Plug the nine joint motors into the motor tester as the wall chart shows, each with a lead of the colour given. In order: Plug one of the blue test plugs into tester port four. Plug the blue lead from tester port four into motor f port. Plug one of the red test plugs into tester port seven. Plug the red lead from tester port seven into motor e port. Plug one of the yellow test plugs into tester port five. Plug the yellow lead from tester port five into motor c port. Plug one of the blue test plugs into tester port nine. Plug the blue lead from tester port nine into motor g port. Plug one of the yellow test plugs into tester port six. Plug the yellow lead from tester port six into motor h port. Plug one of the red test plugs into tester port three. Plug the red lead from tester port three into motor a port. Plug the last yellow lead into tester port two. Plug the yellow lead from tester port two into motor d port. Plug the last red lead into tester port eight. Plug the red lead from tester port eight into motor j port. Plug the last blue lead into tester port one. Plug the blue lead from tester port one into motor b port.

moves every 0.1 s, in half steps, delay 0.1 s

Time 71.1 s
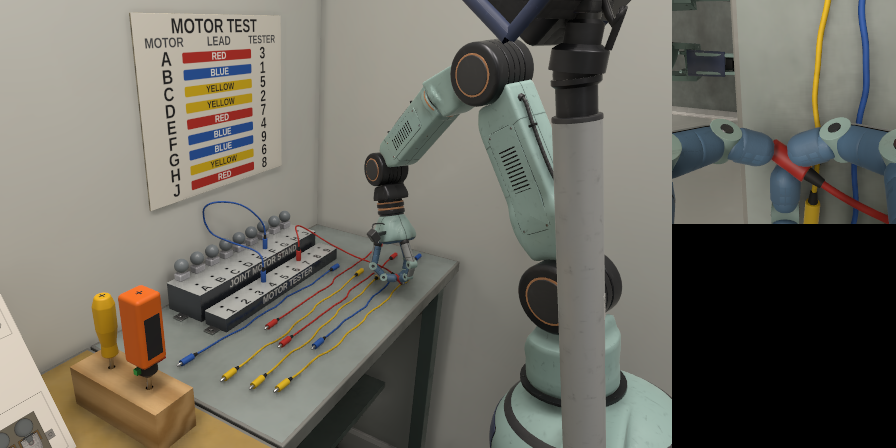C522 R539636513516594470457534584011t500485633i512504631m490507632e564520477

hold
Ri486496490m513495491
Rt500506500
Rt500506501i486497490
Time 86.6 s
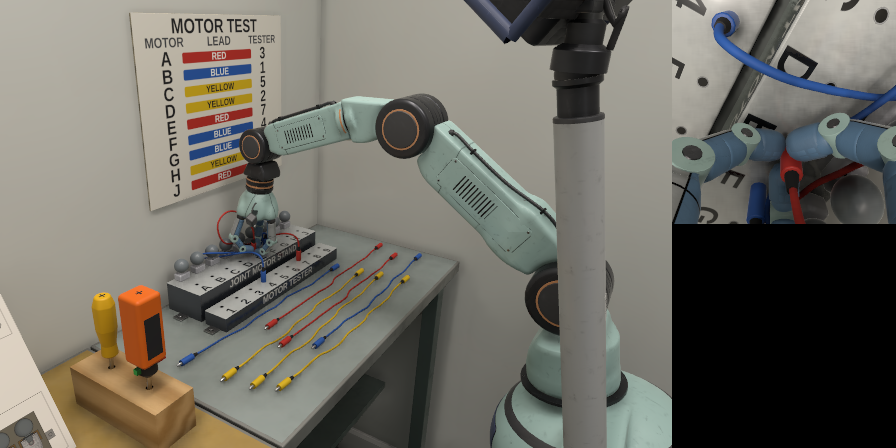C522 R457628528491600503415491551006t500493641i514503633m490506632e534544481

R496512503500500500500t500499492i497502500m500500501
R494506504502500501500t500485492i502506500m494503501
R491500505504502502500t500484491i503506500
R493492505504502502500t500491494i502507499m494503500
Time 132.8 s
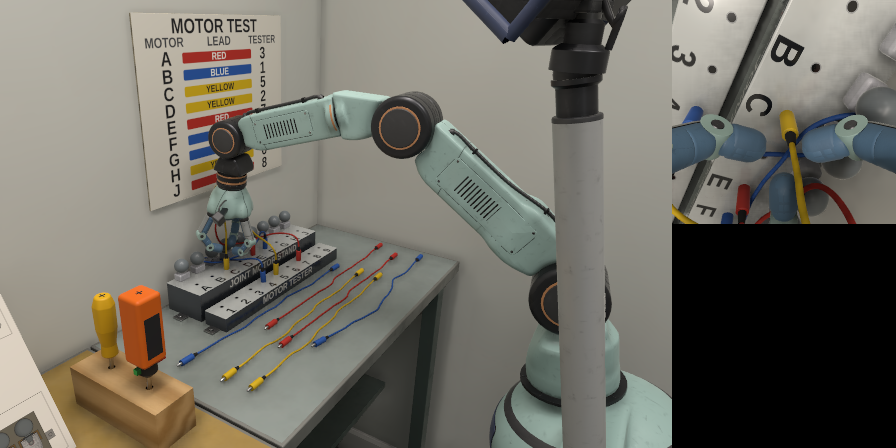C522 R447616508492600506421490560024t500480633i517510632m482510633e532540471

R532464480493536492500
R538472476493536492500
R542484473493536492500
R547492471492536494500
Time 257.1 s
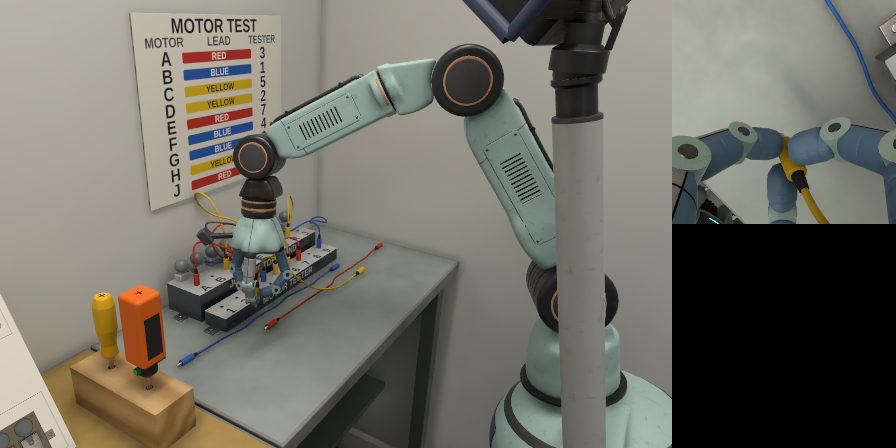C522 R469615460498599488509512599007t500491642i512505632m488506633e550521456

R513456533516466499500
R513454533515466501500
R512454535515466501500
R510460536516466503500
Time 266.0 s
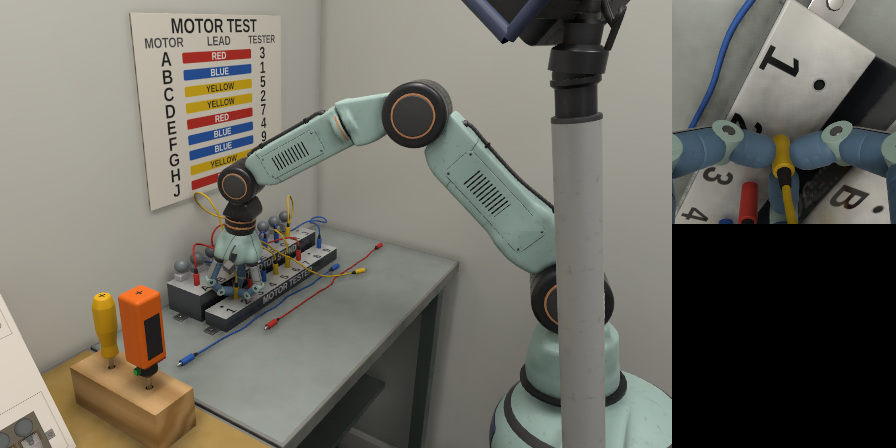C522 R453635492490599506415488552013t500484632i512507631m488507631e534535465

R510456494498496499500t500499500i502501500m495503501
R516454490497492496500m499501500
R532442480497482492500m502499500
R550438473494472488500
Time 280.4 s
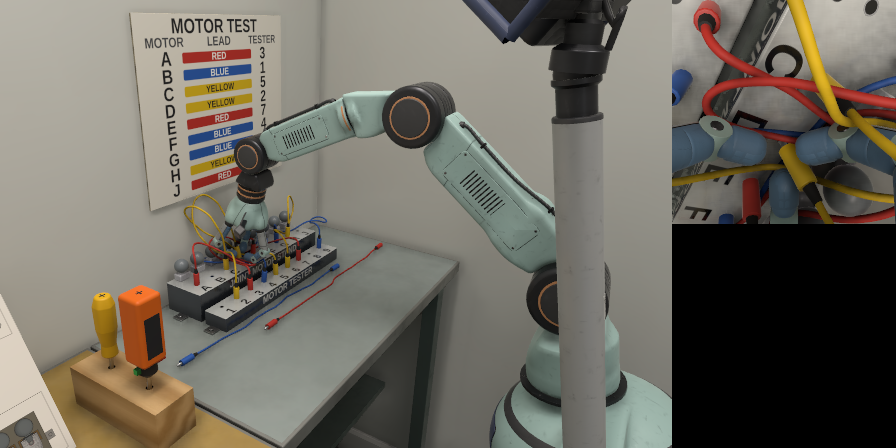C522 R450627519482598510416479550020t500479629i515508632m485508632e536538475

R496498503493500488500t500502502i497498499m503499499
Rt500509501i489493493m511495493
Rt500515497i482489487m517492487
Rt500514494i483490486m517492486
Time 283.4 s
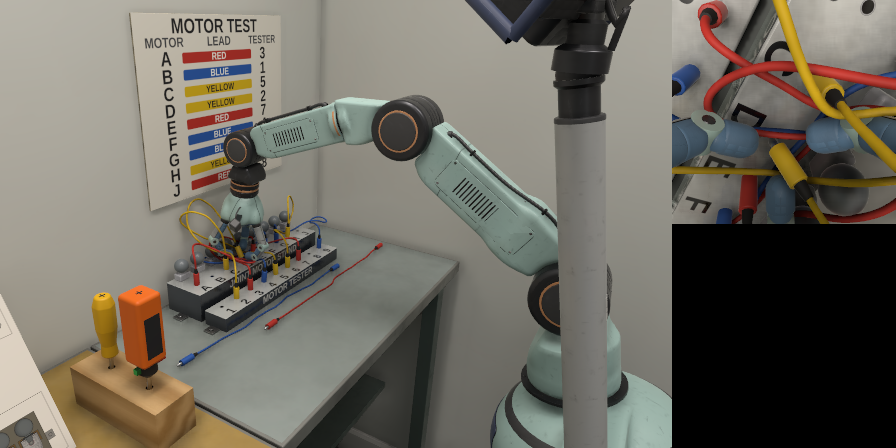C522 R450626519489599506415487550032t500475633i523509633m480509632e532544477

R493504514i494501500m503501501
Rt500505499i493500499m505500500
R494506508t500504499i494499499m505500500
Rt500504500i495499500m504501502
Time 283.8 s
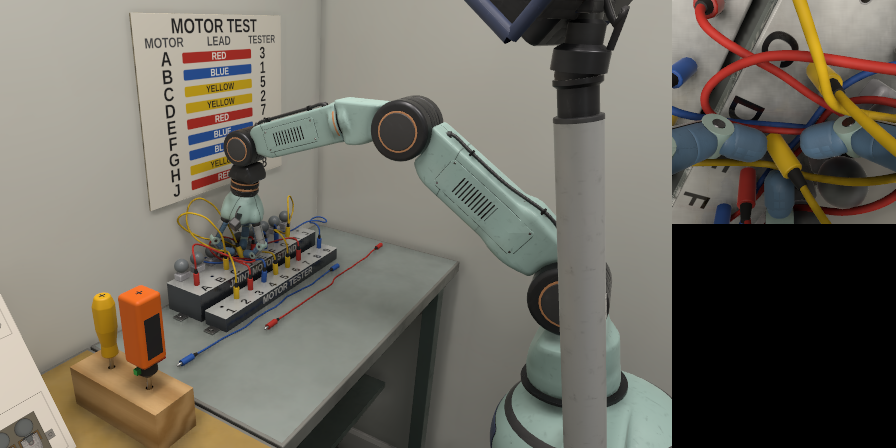C522 R450626521489599507415487551020t500481633i518508633m485505631e532544477

Ri495499500m504501502
Rt500498500i500502500m504500501
Rm505499500
Rm506499500
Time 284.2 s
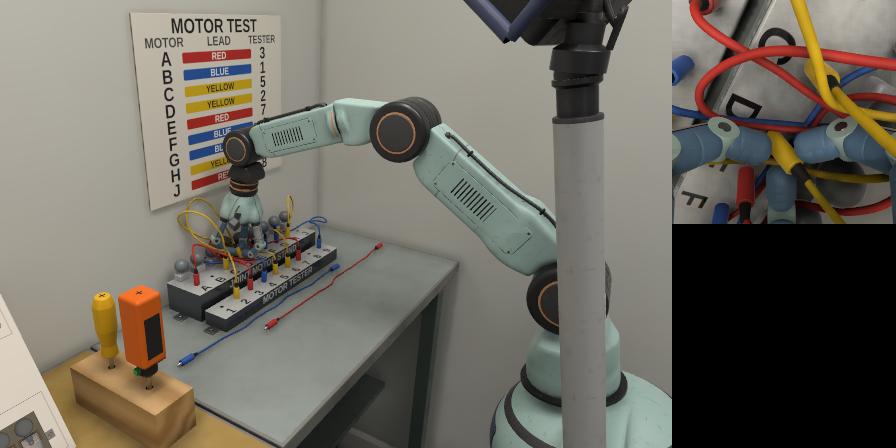C522 R449626521489599506415487551014t500482633i514507633m489504633e531545478

Rm506499499
Rt500502500i499501500m502500499
Rt500509496i490496494m510496492
Rt500515491i482491487m517492484
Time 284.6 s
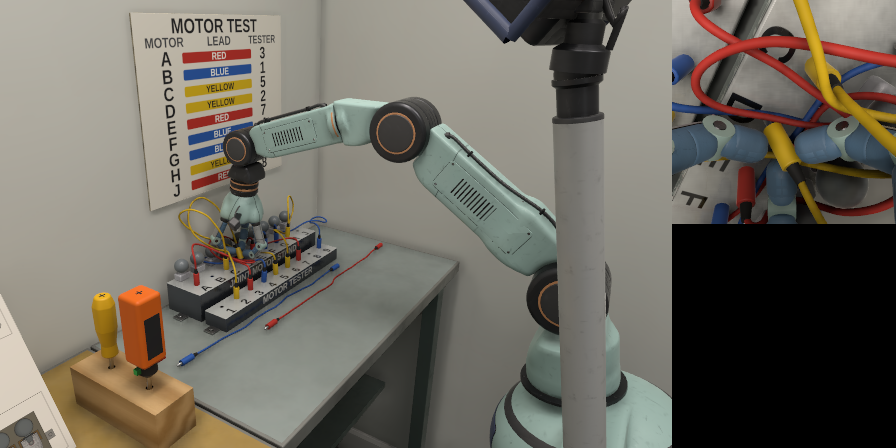C522 R449626521489599506415487551013t500481633i515507632m492503633e531545478

Rt500517488i478489482m522489478
Rt500516489m521490480
hold
Rt500514491i482489485m519491483
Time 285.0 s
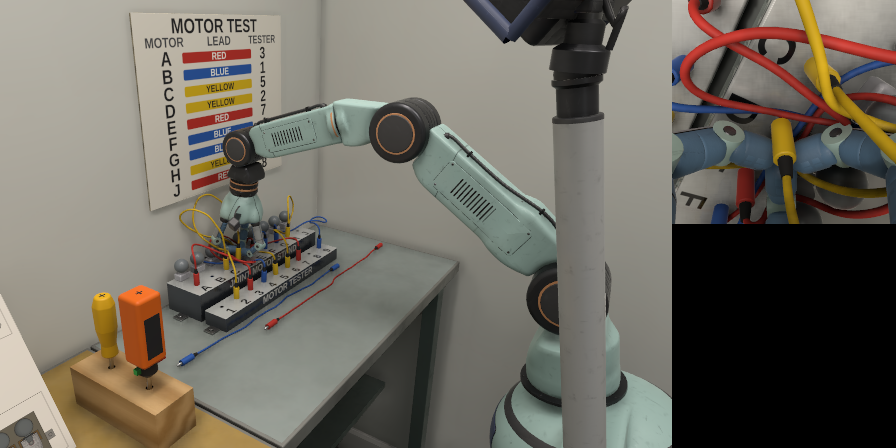C522 R449626521489599506415488551003t500487630i510506629m496500630e531545478

hold
Rt500515490
Ri481488484m519491482
hold
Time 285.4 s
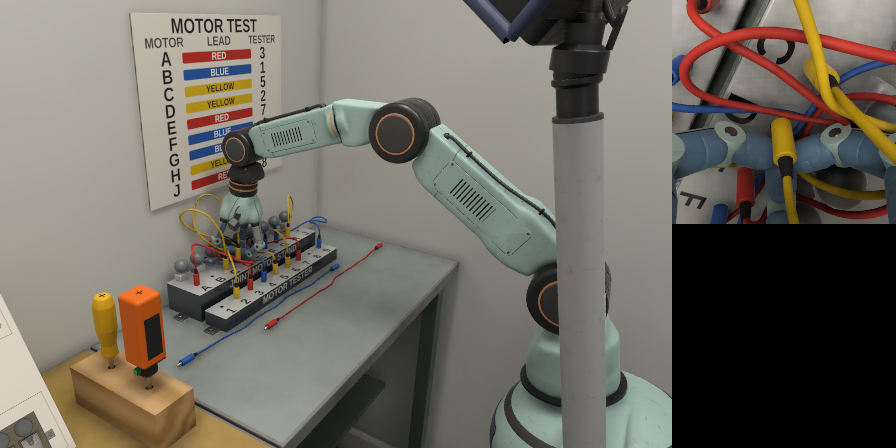C522 R449626521489599506415488551003t500487631i509506630m496500630e531545478

R503506495t500515489m520490481
R504510491
R503512493t500515489i481488483
R502514496
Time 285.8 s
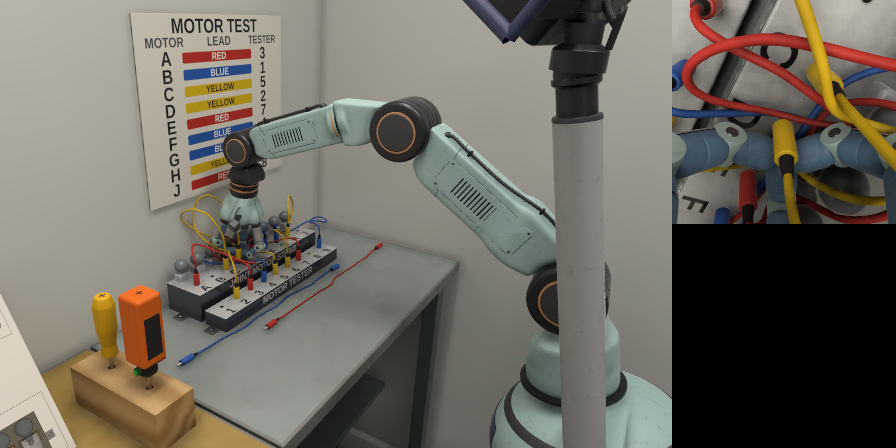C522 R450627520489599506415488551002t500488631i509506630m496500631e531544477

R504514497
R504514497t500515489i480488483
R502516496
R502518496
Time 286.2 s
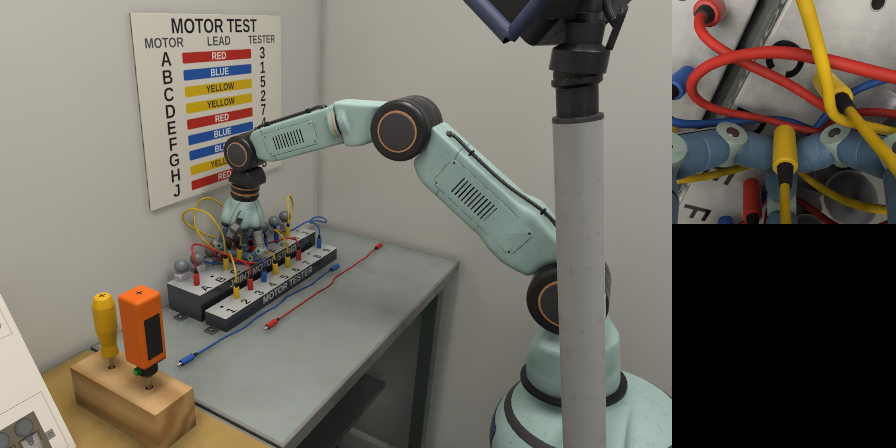C522 R450628520489599507415487551002t500488632i509506631m496501631e532544477

Rt500516488
Rm521490480
hold
Ri480487482
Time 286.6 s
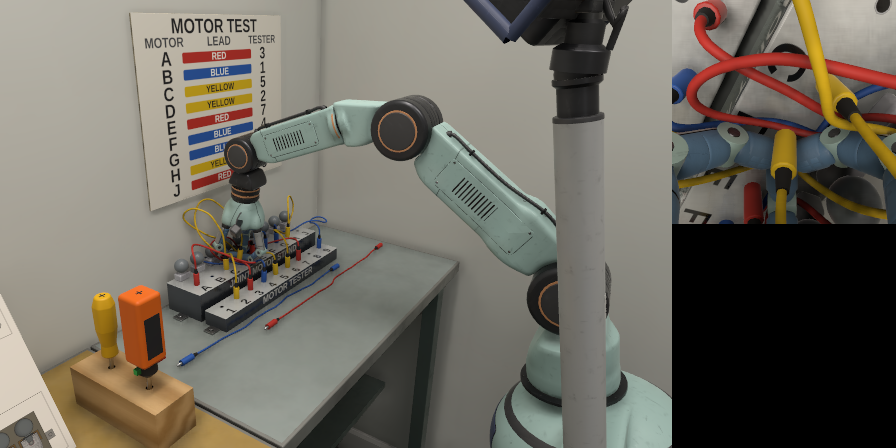C522 R450629520489599507415487551002t500488632i509507631m496501631e532544477

Rt500515488i481487483m520490480
R501506498t500510492i488491489m513494488
R501498498t500500498i499498498m498502498
R501494498t500494500i507502501m489507501
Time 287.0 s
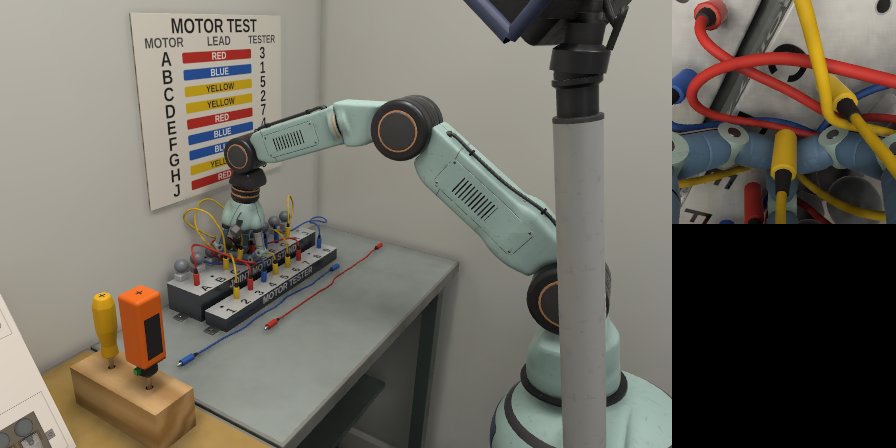C522 R451629519489599507415487551001t500488632i508506631m496501631e532544477

R501492498t500494501i509502502m488508502
R499492497t500494502i509502503m489509502
R498492495t500496501i506502502m491506501
R499494493t500497501i504501501m494504501
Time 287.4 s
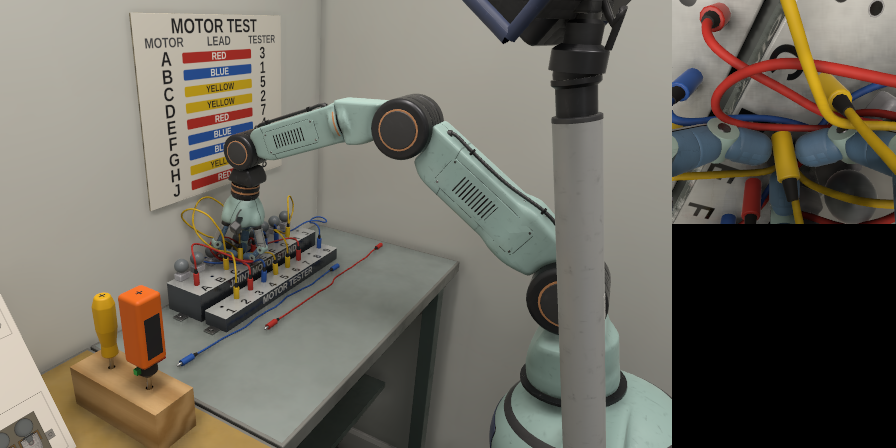C522 R451627519490599506415488551018t500483632i515509632m486509632e532543477

R499496493m496502501
R499498493
Rt500503499i498498499m501498499
Rt500506497i493496496m506496496
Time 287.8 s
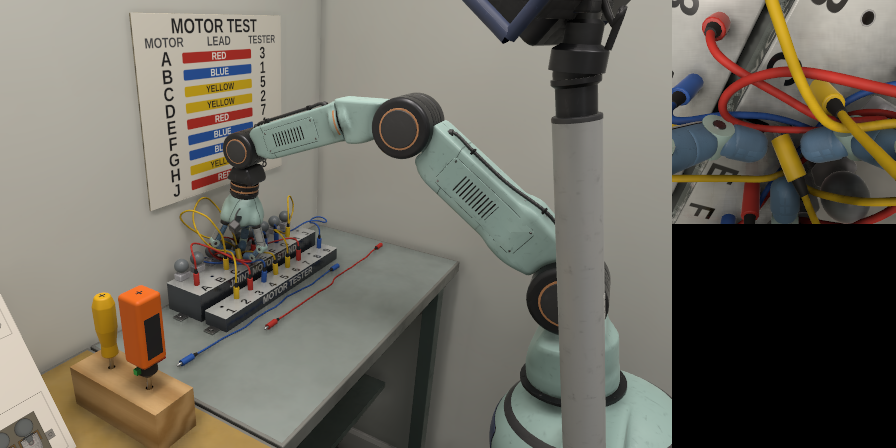C522 R450627518489599506415488551025t500481633i517510633m481512633e532542476

Rt500508495i490494493m510494493
R501500498t500507496i491494494m509494495
Rt500504499i495497498m506497498
Rt500499502i500500501m501500501
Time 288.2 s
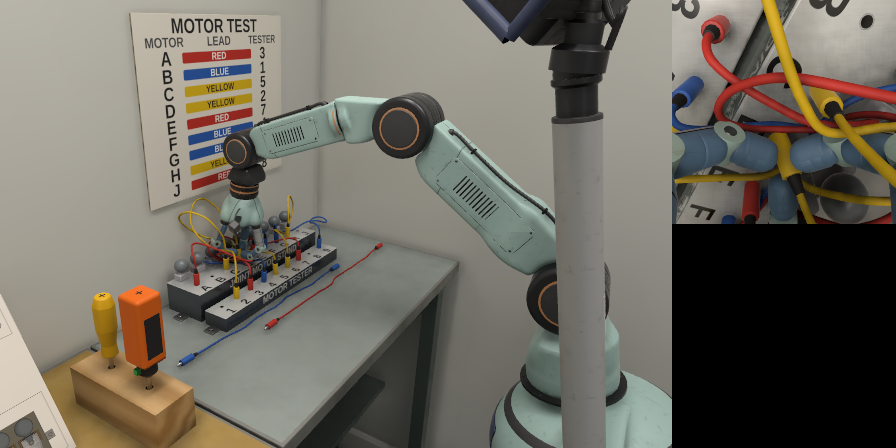C522 R450626517489599506415488551011t500487629i511507629m486507629e532542476

Rt500497503i503501503m498502503
hold
Rt500495502i505502502m499501502
hold
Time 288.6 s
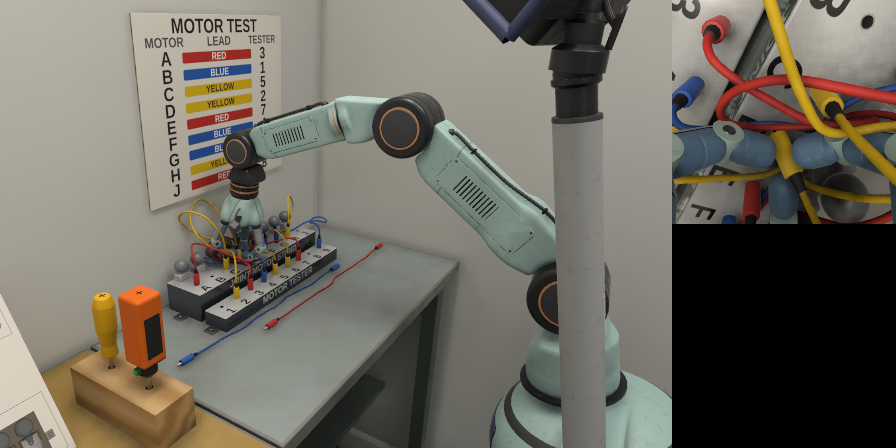C522 R450626517489599506415488551015t500486632i512508632m484509632e532542476

Ri504502501
Ri504501501
hold
hold
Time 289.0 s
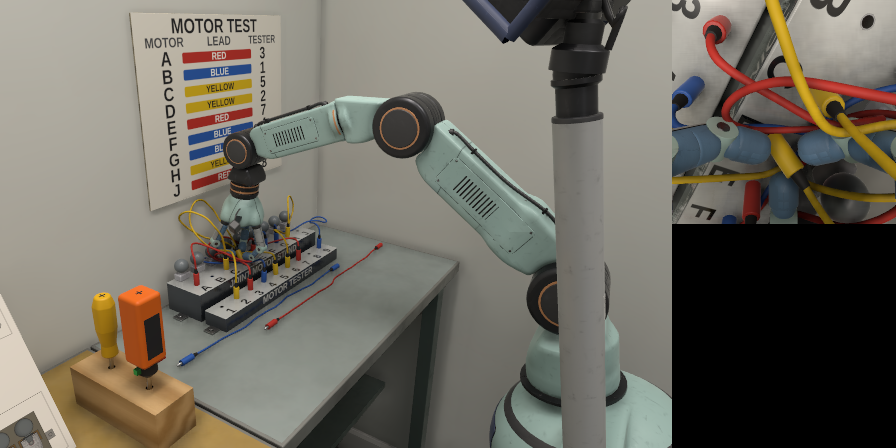C522 R450626517489599506415488551019t500483632i515509632m484509633e532542476

Rt500499500i502500501
R500500500497502501500
R500500500494506504500
R500500500488510506500
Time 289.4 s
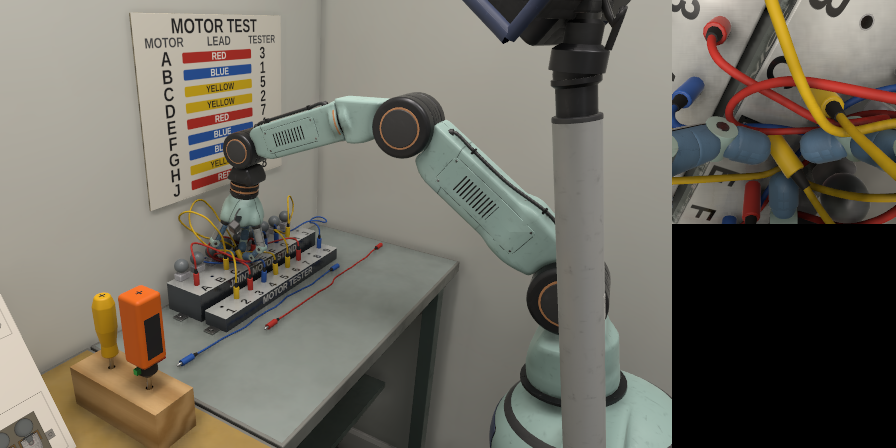C522 R450626517489599505415488552020t500482632i516510633m484509633e532542476

R502502501486512507500t500499501
R502504501488512506500i501499500
R502506501493508505500i500499500
R502508501496504503500i499500499
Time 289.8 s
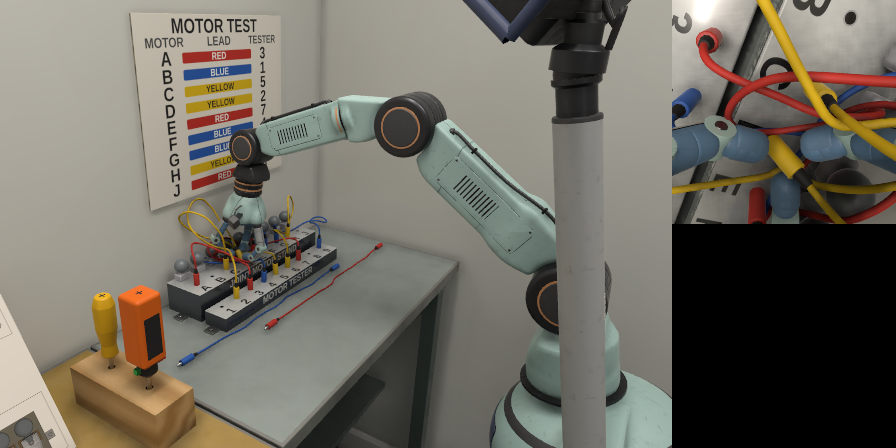C522 R450626517485599498421489560021t500481633i517509633m485510633e534542478

R502506501497502501500t500501499i498500499
Rm499498500
hold
hold
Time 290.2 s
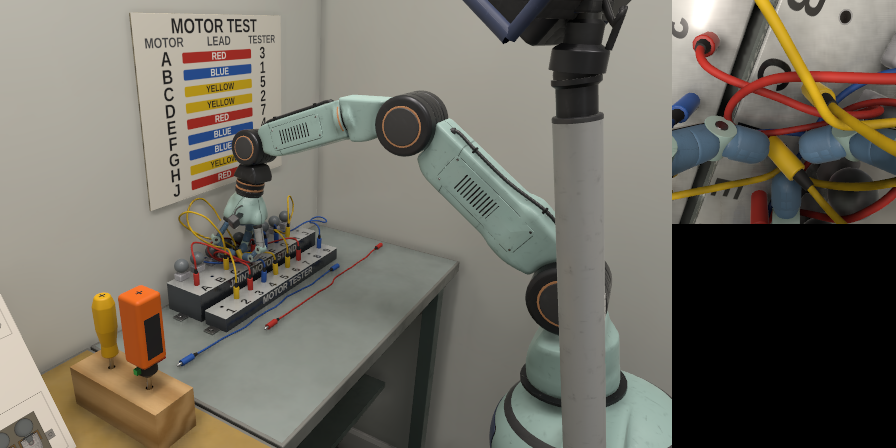C522 R450627517484599497422489561020t500482632i516509632m485510632e534542478

R501508503
R502510505m498498501
R502510505m498498501
R503512504
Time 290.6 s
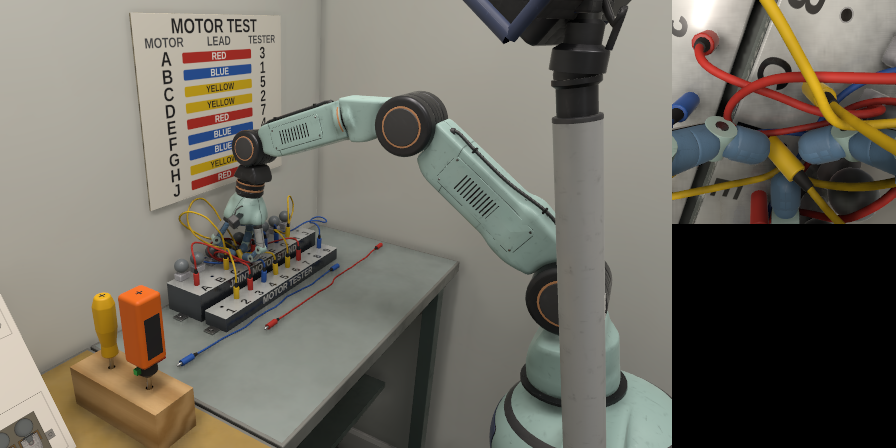C522 R450627518484599497422489561019t500482632i516509632m486509632e534542478

hold
R502510501t500500501m497498501
hold
Rm497498502
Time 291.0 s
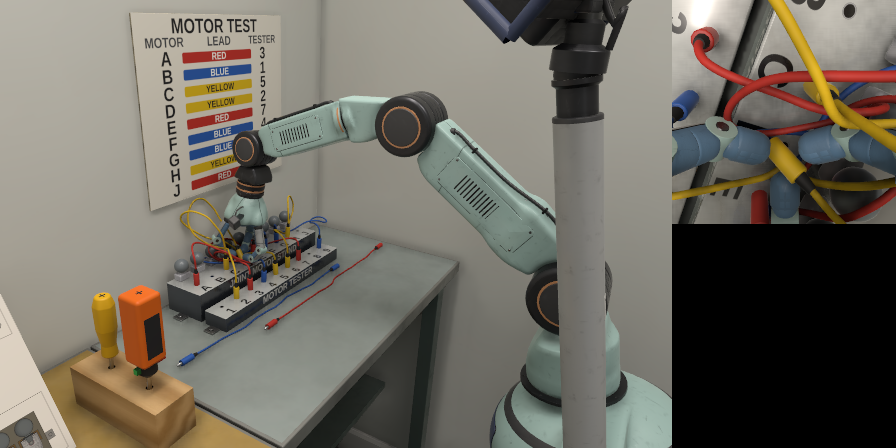C522 R451627518484599498422489561019t500482632i516509632m486509632e534542478

hold
Rt500505500i496498500m502497501
Rm504497500
Rt500502500i496498500m504497500
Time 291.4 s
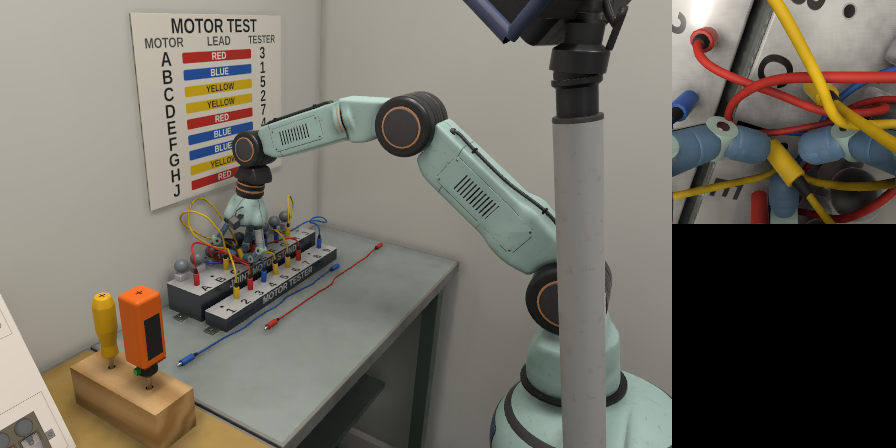C522 R451627518484599498422489561018t500483633i515509632m485509633e534542478

Rt500498499i496497500m504497499
Rt500503498i497498498m503497498
Rt500510494i489494492m510493492
Rt500515490i483491485m516490485
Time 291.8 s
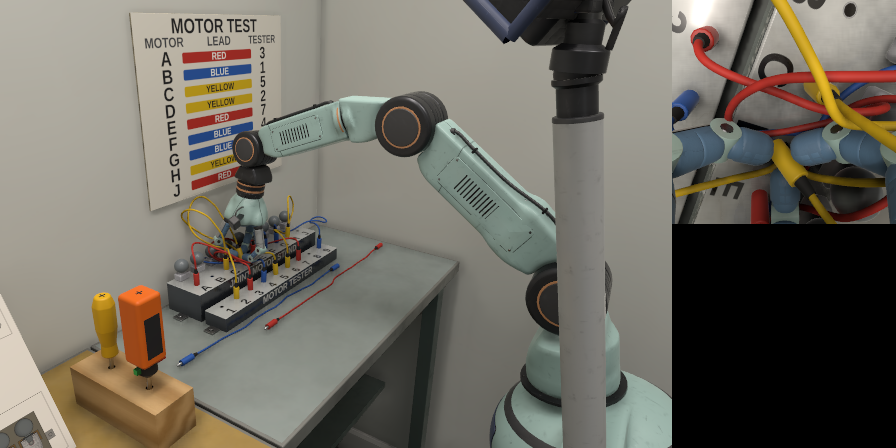C522 R451627518484599498422489561012t500485633i512506633m489507633e534542478

Rt500516488i482490484m518488483
Rt500515489i483491486m518489485
hold
hold
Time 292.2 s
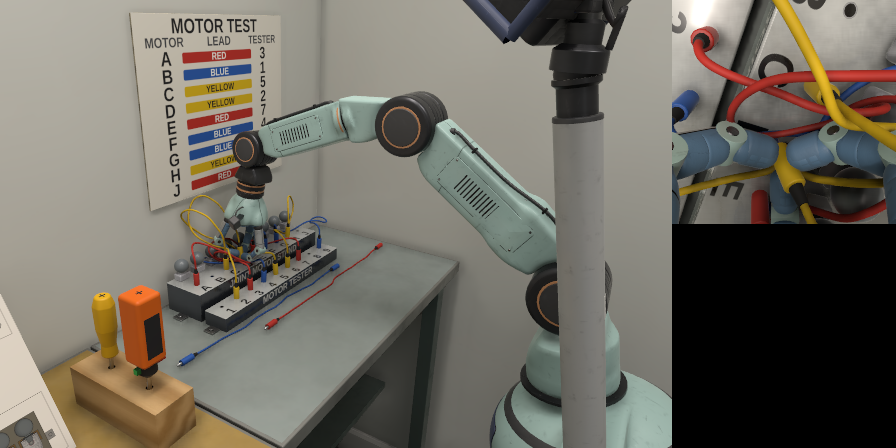C522 R451627518484599498422489561008t500488632i510505630m490507631e534542478

hold
hold
R500506500
R500504500
R502504501
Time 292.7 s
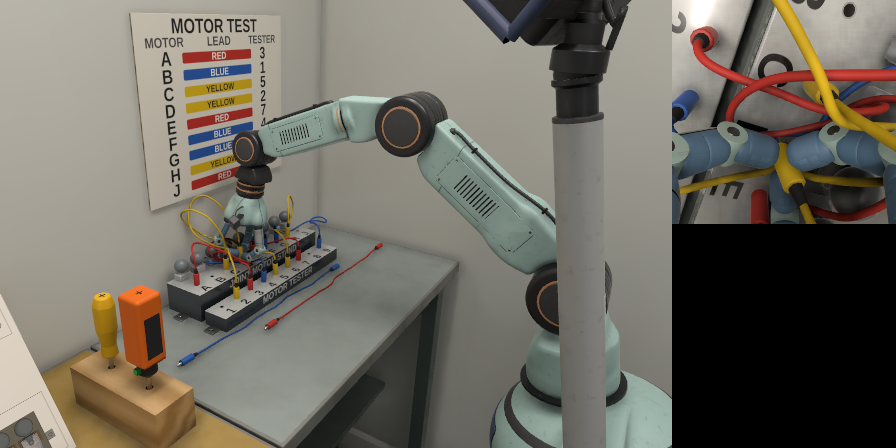C522 R451627518484599498422489561008t500488632i510505630m490507631e534542478

hold
hold
R500502500504496502500
R500500500509490504500
R500498500514486509500
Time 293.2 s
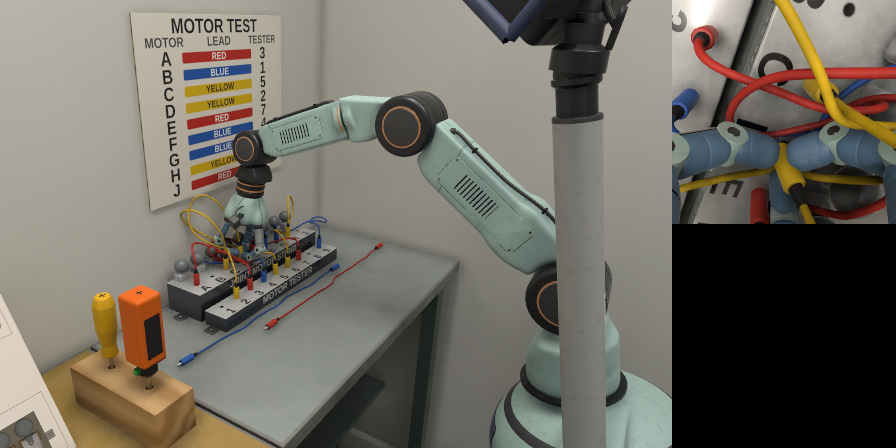C522 R450627518483599499420487559007t500488632i510505630m489506631e535541477

R502498501517484510500
R498496504519484511500
R496498505517486510500
R496502503513490506500t500511492i486493492m515492489
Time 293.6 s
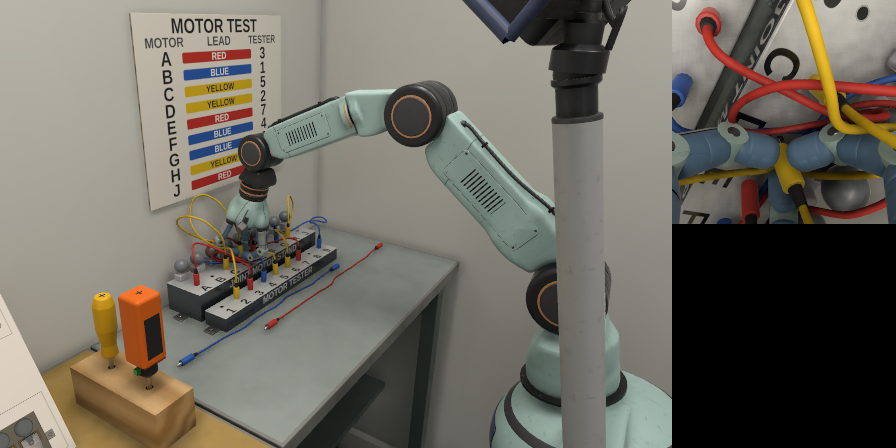C522 R450626519475596509416474547007t500488632i510505630m489505631e538536474

R499508502507494503500t500510493i488494493m514493490
Rt500511492i487493492m515493489
Rt500511492i488493492m515493489
hold
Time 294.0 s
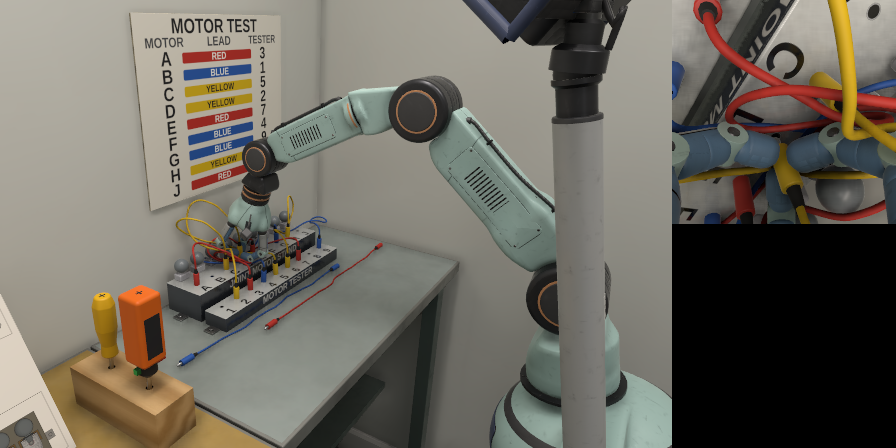C522 R450627519472595513415470542007t500488633i509505630m488505632e539535474

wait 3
R498502499
R498504499
R498506499
R498508499t500512491i486492490m517492487
R498510499t500514489i484491488m519491485
R500512500t500515488i483490486m520490483
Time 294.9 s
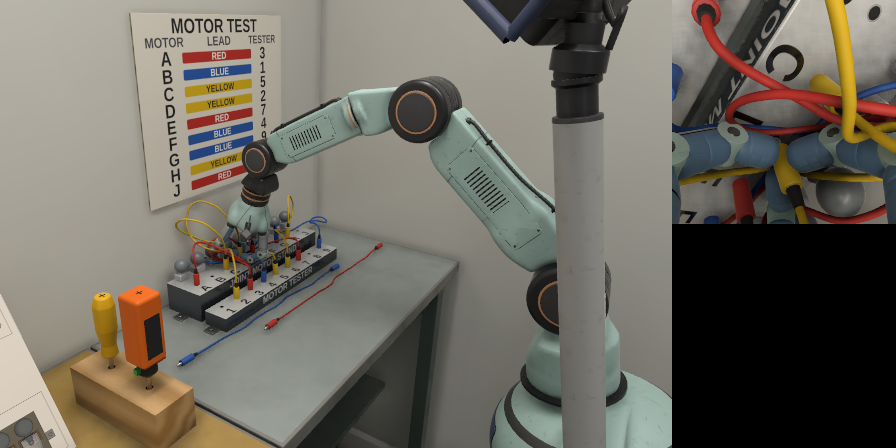C522 R449628519472595513415470542007t500488633i509506630m488505632e538535474

R501514498
Ri483490487
R498514499
hold
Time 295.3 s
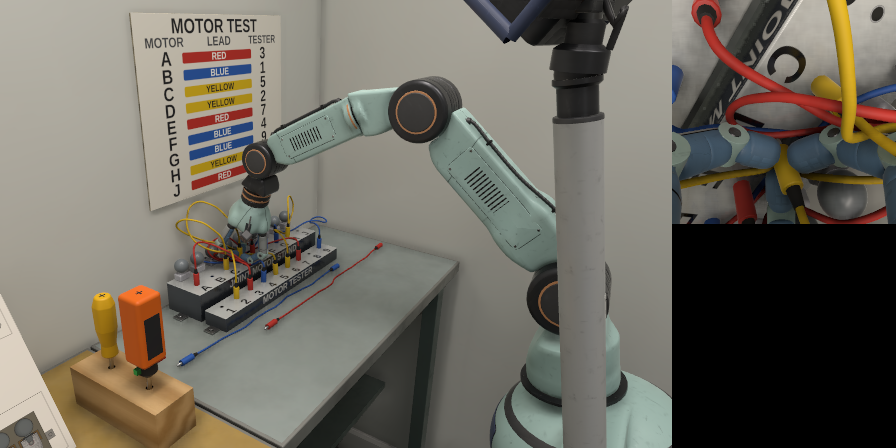C522 R450628519472595513415469542007t500489633i509506630m488505631e538535474

hold
R498514499497502496500
R498514499495504493500
R498514499494506490500
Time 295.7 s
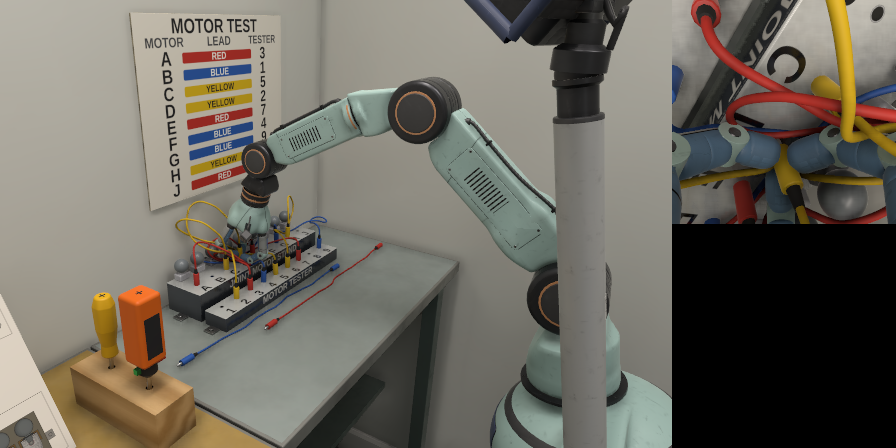C522 R450628519474596513415471544007t500489633i509506630m488504631e537537474

R498516499493508488500
R498514499494506490500
R498514499495504493500
hold
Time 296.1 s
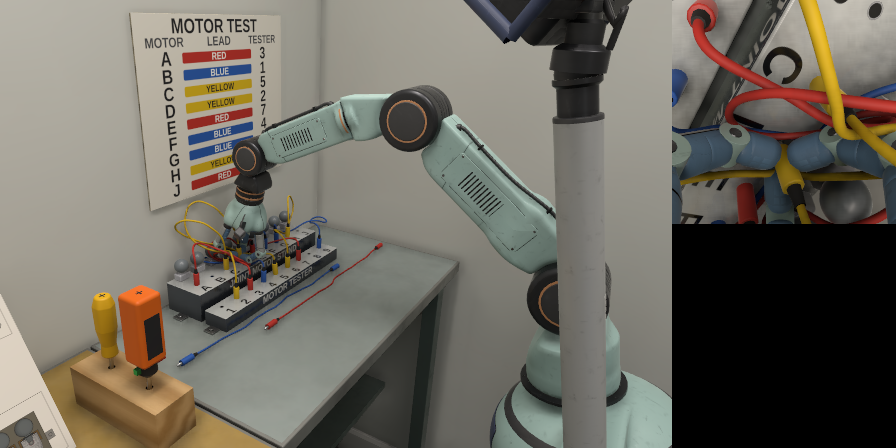C522 R450629519482598510415479548006t500489632i510506630m489504630e534540475

hold
R500508500t500514489m520492486
R500504500t500510492i487492490m515494490
R497500501496502498500t500502497i496498498m506500498
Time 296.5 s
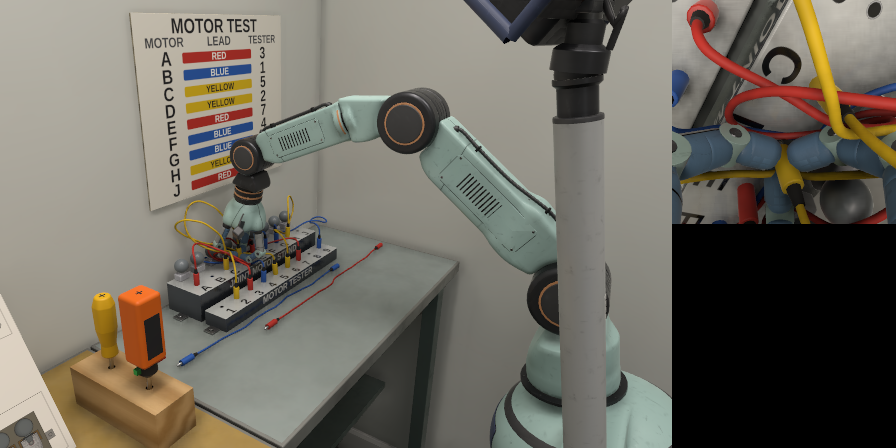C522 R450629519483598509415480549006t500489632i510506630m489504630e534540476

R497498501495502496500t500496500i503502502m499504502
R500496500t500495500i504503502m498505502
R500494500497502496500i504503502
R500494500496502494500t500497500m499504501
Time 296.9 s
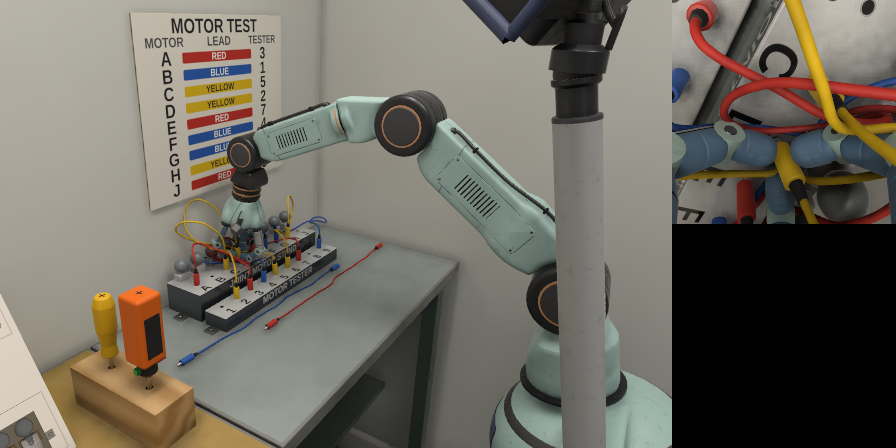C522 R449628519485599508415483550013t500486632i513507632m486506632e533541476

R499494502496502494500
Rt500501500
Rt500501500i499500500m500501500
R500500500
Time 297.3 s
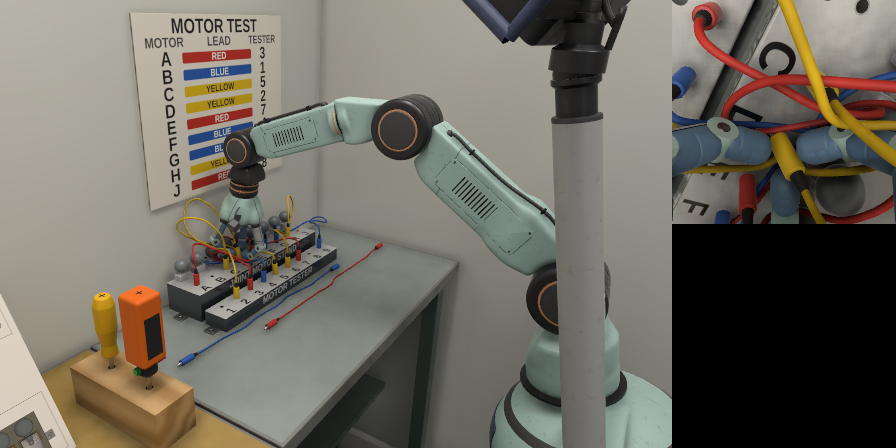C522 R450626519488599506415487551017t500484633i515509633m486509633e532543477

Ri499499500
hold
Rm499500500
R497498501
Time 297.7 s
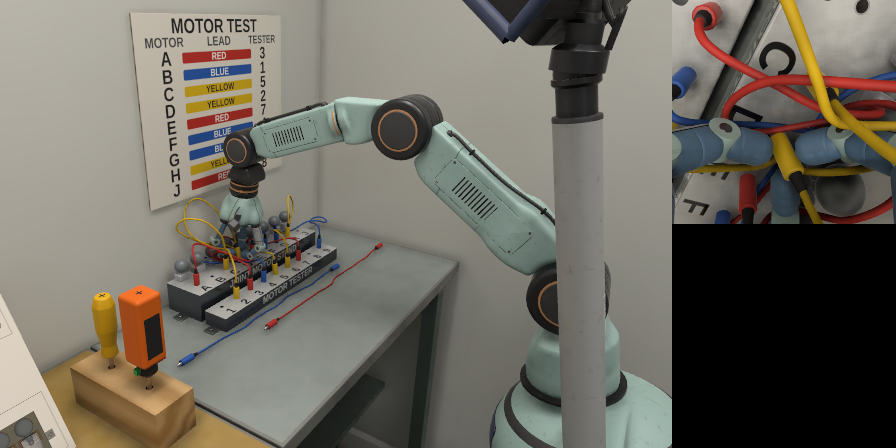C522 R450626519488599506415487551016t500484633i514508633m486509633e532543477

R497496501m500499500
hold
hold
hold
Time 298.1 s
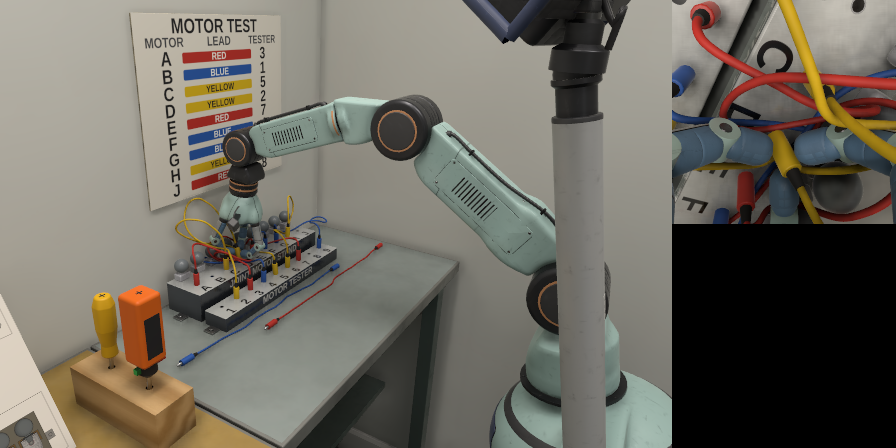C522 R449626519488599506415487551016t500484633i514508633m486508633e532544477

Rt500505500i495497500m504497500
hold
Rt500505500i495497500m504498500
Rt500504497i494497496m506497496
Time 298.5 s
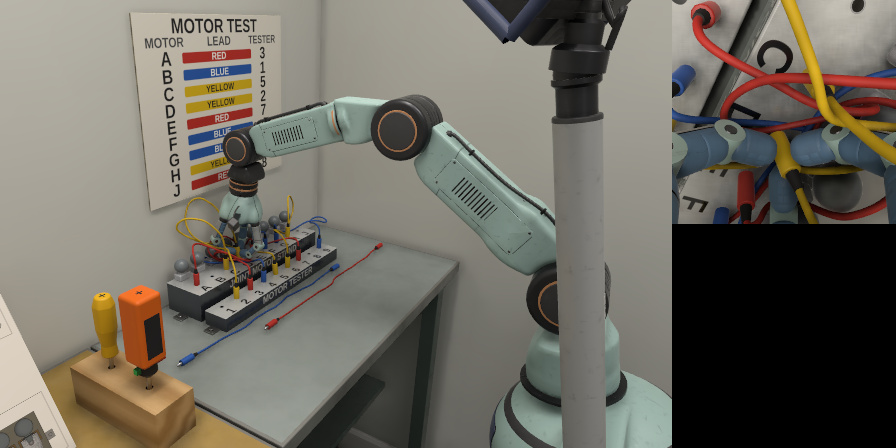C522 R449626519488599506415487551011t500487633i511507634m488507634e532544477

Rt500511492i485492488m514492489
Rt500516488i479487480m521488481
Rt500517488i478487479m522488480
hold
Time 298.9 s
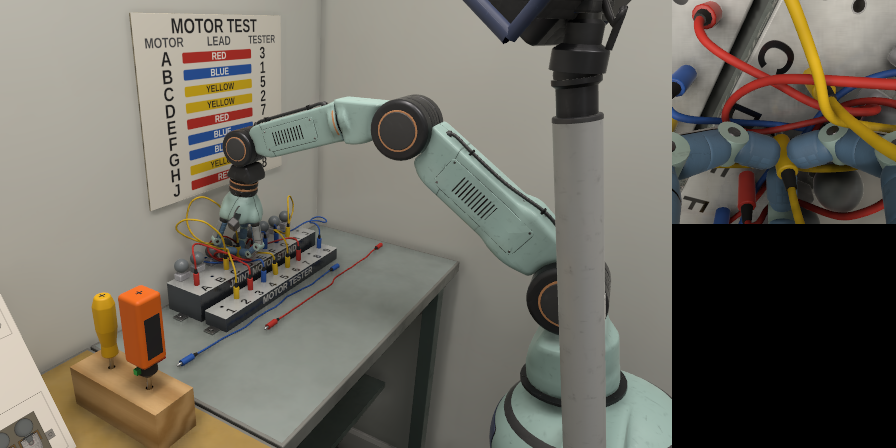C522 R449626519488599506415487551007t500489632i510505633m489505632e532543477

hold
Rt500516487
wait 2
R500500500
R500498500
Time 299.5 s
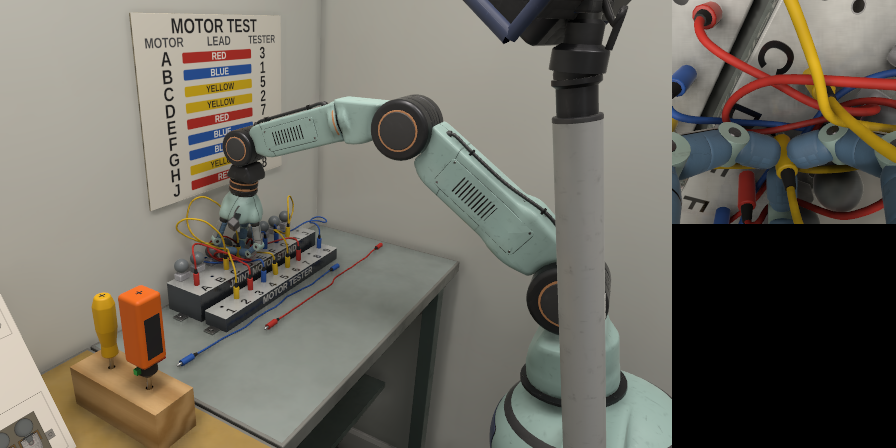C522 R449626519488599506415487551006t500489632i510505633m489505632e532543477

R501496498505500503500
R504496497509502504500
R504498497509502504500
R503500499507500503500
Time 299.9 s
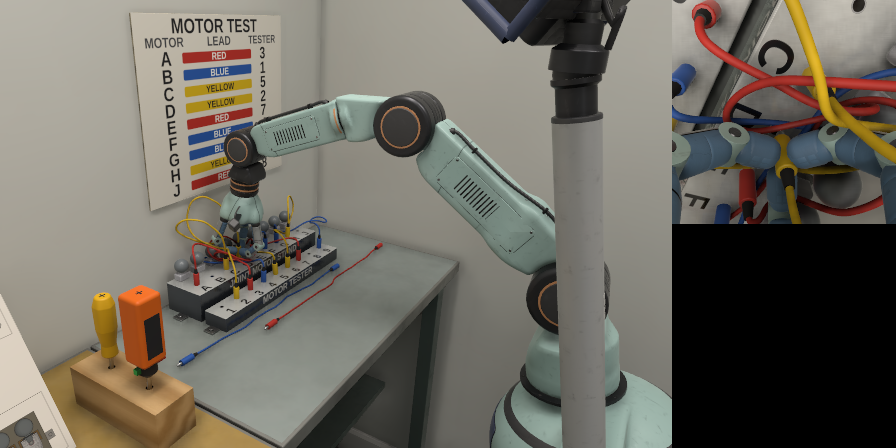C522 R450625519487599509416484551006t500489632i510505633m489505632e533541475

hold
hold
hold
R503500499
hold
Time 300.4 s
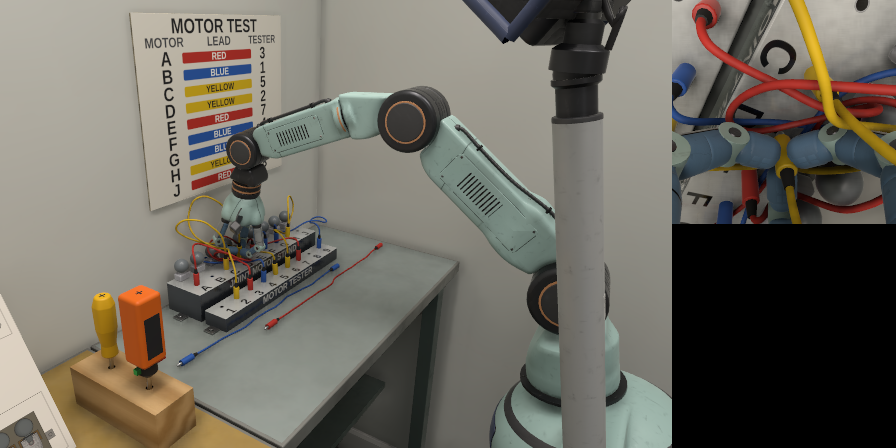C522 R450625519485598512416481551006t500489632i510505633m489505632e534539474

R503502499
R501508498
R500510500
R500510500
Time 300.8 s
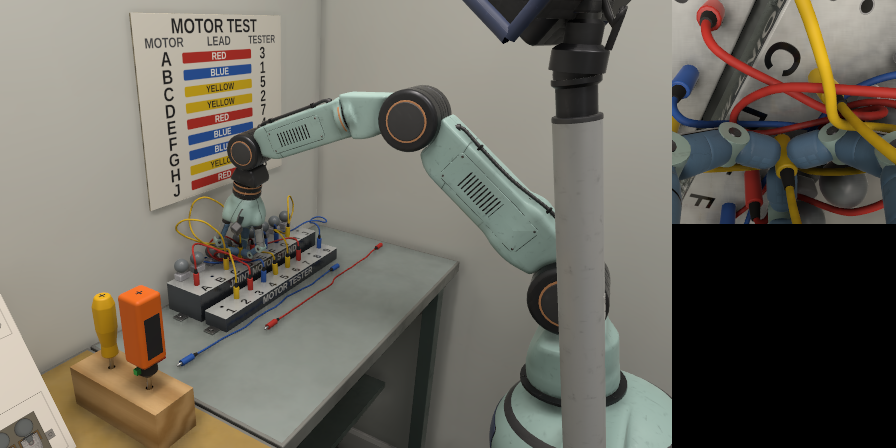C522 R450626519485598512416481551006t500489632i510505633m489505632e534539474

R500510500
R499512502501500498500
R499514502
R500516500
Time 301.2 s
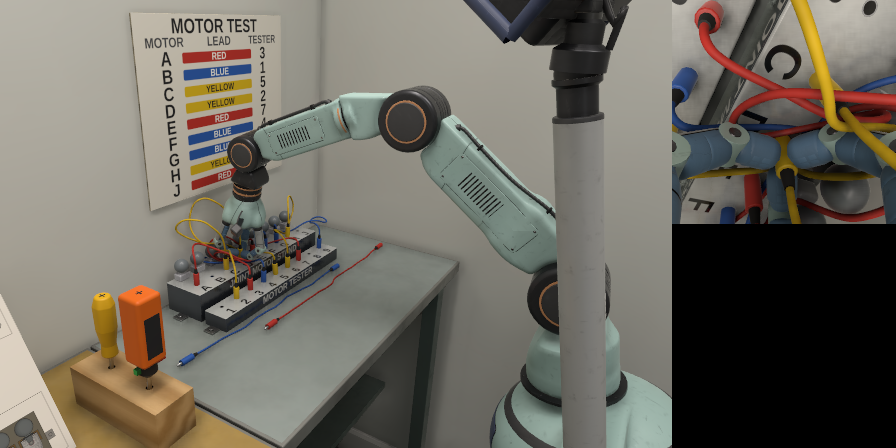C522 R450627519486598513416481551006t500489632i510505632m489505631e534540474

R500518500
R499520502
hold
hold
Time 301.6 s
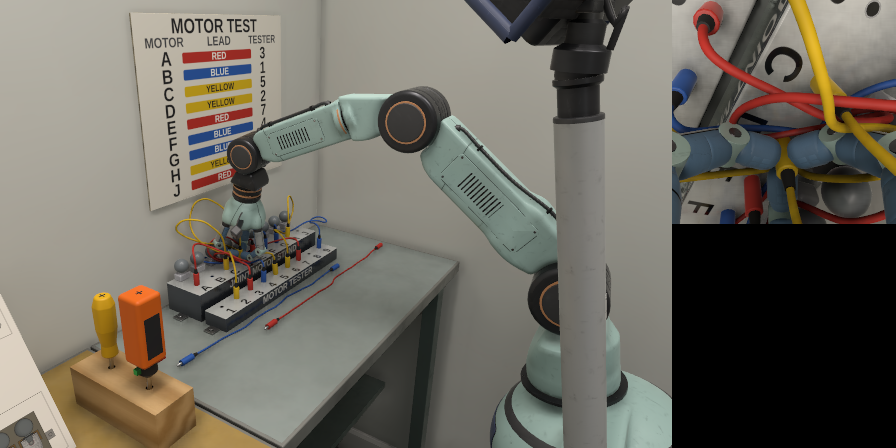C522 R450627519485598513416480551007t500489632i510505632m489505631e534540474

R499520502
R499522502
R499524502
R500522500
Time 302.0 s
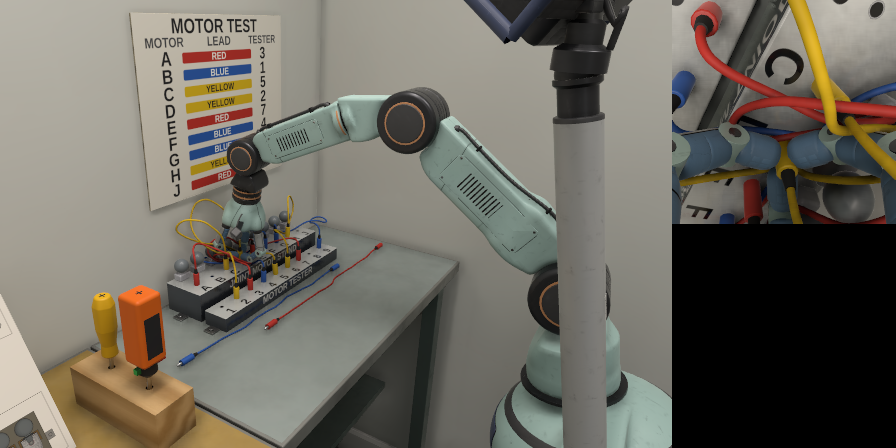C522 R450628519485598513416481551007t500489632i510505632m489505631e534540474

R500522500
R500524500
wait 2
R500518500t500514490i480488482m520490484
R500514500t500505495i490494491m510495492
R500508500500500500500t500495500i502501498m498502499
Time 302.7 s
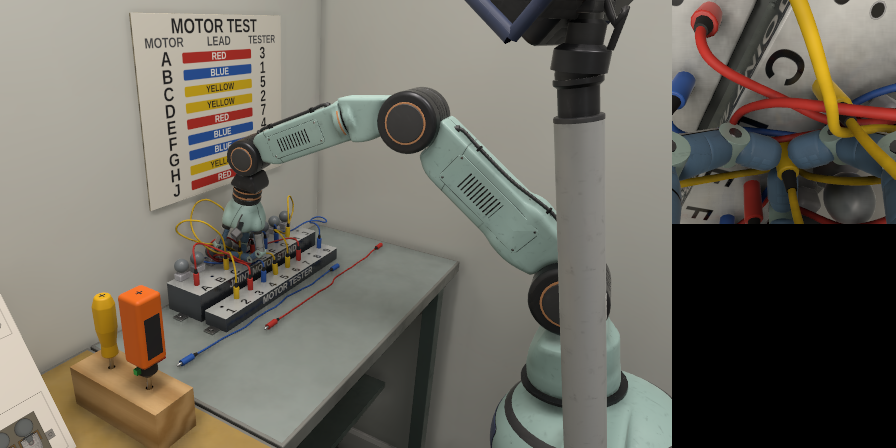C522 R450628519485598513416480551007t500489632i510506632m489505631e534540474

R500502500t500491501i507504500m493505501
R503492499t500490502i508505501m493506502
R503480499t500491502i507505502m493505503
R504468497500502500500t500494501i506503501m494503502
